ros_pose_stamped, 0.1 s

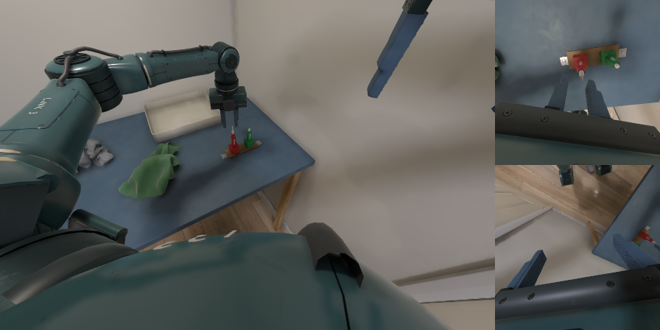R 337 -104 440, 0 0 -100, 0 100 0, 110. L 562 259 151, 0 1 -100, 47 -88 0, 29. Base. Head 20 50. Camera 102 26 534, 60 22 -77, 34 -94 0
right_pose: {position: {x: 0.3370, y: -0.1036, z: 0.4399}, orientation: {x: 0.000, y: -1.000, z: -0.001, w: 0.000}}
right_gripper: {position: 0.1100}
left_pose: {position: {x: 0.5624, y: 0.2589, z: 0.1510}, orientation: {x: -0.970, y: -0.243, z: -0.001, w: 0.002}}
left_gripper: {position: 0.0289}
base: {forward: 0.0000, left: 0.0000, turn_left: 0.000}
head: {pan: 0.350, tilt: 0.872}

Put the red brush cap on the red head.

right_pose: {position: {x: 0.3368, y: -0.1032, z: 0.4400}, orientation: {x: 0.000, y: -1.000, z: -0.001, w: 0.000}}
left_pose: {position: {x: 0.5204, y: 0.2878, z: 0.1550}, orientation: {x: -0.942, y: -0.336, z: 0.000, w: 0.003}}
base: {forward: 0.0000, left: -0.0001, turn_left: 0.000}
head: {pan: 0.348, tilt: 0.871}
